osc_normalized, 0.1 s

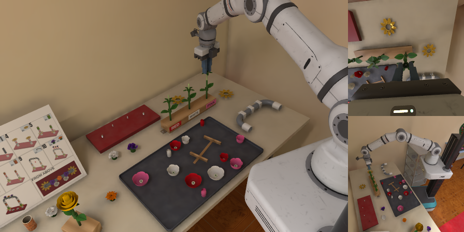R 775 5 917, 1 -1 -100, 34 -94 1, 16. Base. Camera -202 500 1553, 73 -24 -63, -36 -93 -6

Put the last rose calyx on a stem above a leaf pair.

[0.005, -0.001, -0.017, 0.000, 0.000, 0.000, 0.75, 0.000, 0.000, 0.000]
